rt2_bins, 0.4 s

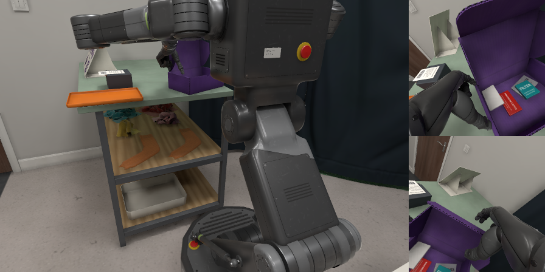R 595 5 1068, 20 18 -96, 90 36 25, 76, tips 15 1 124, 24 93 125, 6 93 125, -10 40 66, -21 39 60. L 501 133 921, 13 -35 -93, -94 -33 0, 66, tips 15 12 123, 15 -94 127, 6 -44 75, -10 -40 66, -21 -39 59. Base. Camera -611 444 1148, 83 -35 -44, -38 -93 2

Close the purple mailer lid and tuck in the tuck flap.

0 127 128 128 128 125 131 53 128 128 128 128 128 128 128 128 128 128 128 128 128 128 128 127 129 131 128 128 128 67 128 128 128 127 119 126 128 128 128 128 128 128 128 128 128 128 128 128
